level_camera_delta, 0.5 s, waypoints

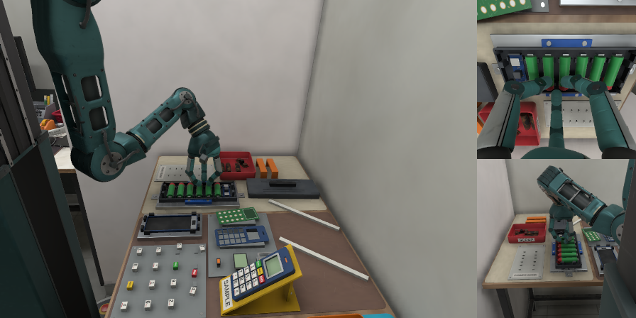R -81 454 717, 0 100 0, -91 0 41, 17, tips 0 -17 152, 14 8 152, -14 8 153. Base. Camera 496, 3 46 89, 100 -5 0

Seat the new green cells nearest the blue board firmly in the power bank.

R500509500500500500501t500500500i500500500m500500500 B500500500
